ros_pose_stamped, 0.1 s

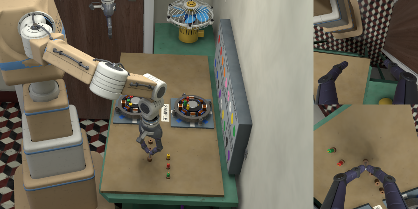R 354 -439 887, 0 0 -100, -68 73 0, 1, tips 0 -9 146, 0 8 147. L 342 271 986, 0 0 -100, 12 99 0, 89, tips 0 53 146, 0 -52 147. Base. Camera 61 -1450 2049, 22 72 -66, 96 -27 3
right_pose: {position: {x: 0.3541, y: -0.4391, z: 0.8868}, orientation: {x: 0.367, y: -0.930, z: 0.000, w: 0.001}}
right_gripper: {position: 0.0009}
right_thumb: {thumb_x: 0.0000, thumb_y: -0.0092, thumb_z: 0.1457}
right_index: {index_x: 0.0000, index_y: 0.0083, index_z: 0.1468}
left_pose: {position: {x: 0.3415, y: 0.2710, z: 0.9865}, orientation: {x: 0.060, y: 0.998, z: 0.000, w: 0.001}}
left_gripper: {position: 0.0891}
left_thumb: {thumb_x: 0.0000, thumb_y: 0.0532, thumb_z: 0.1464}
left_index: {index_x: 0.0000, index_y: -0.0524, index_z: 0.1469}
base: {forward: 0.0000, left: 0.0000, turn_left: 0.000}

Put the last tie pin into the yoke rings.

right_pose: {position: {x: 0.3544, y: -0.4390, z: 0.8870}, orientation: {x: 0.367, y: -0.930, z: 0.000, w: 0.001}}
right_gripper: {position: 0.0000}
right_thumb: {thumb_x: 0.0000, thumb_y: -0.0036, thumb_z: 0.1431}
right_index: {index_x: 0.0000, index_y: -0.0008, index_z: 0.1429}
left_pose: {position: {x: 0.3416, y: 0.2710, z: 0.9865}, orientation: {x: 0.060, y: 0.998, z: -0.001, w: 0.001}}
left_gripper: {position: 0.0889}
left_thumb: {thumb_x: 0.0000, thumb_y: 0.0542, thumb_z: 0.1462}
left_index: {index_x: 0.0000, index_y: -0.0521, index_z: 0.1470}
